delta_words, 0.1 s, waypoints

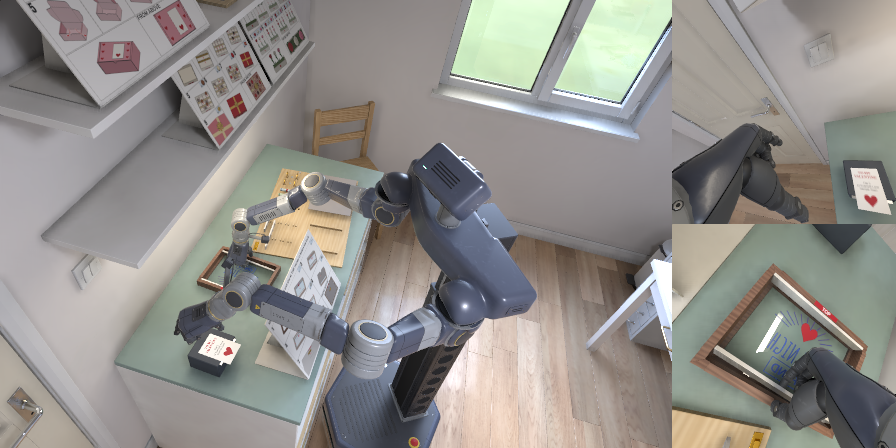R -220 1388 1158, 19 83 53, -34 56 -76, 10, tips 15 28 124, 15 63 125, 7 43 69, -10 40 61, -22 40 55. L -254 1018 609, -4 99 13, 98 2 19, 64, tips 15 7 125, 15 -101 125, 6 -44 74, -9 -40 66, -21 -40 60. Base. Camera 1422, 7 70 71, 100 -9 0

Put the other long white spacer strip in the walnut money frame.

R right 2 down 2 away 4 close 1t500501499i500500500m500501504r500500502l501498502 L right 0 tipaway 0 close 1t501500500i500501500m500500500l500500500 B500500501
